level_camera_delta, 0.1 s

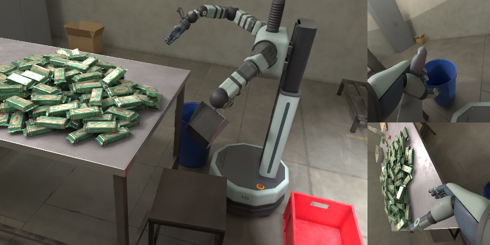R -37 521 1752, -33 0 -94, -53 83 18, 81, tips 13 -11 103, 18 89 104, 3 90 105, -10 91 102. L 297 895 1636, 34 84 43, 66 12 -74, 0, tips 12 -19 105, 17 -31 59, 5 -27 63, -3 -25 65. Camera 1544, 4 54 84, 100 -7 0

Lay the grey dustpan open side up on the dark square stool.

R500500500t500500500m500500500r500500500 L477520457489489511500t500499500i500499497m500500498r501499498
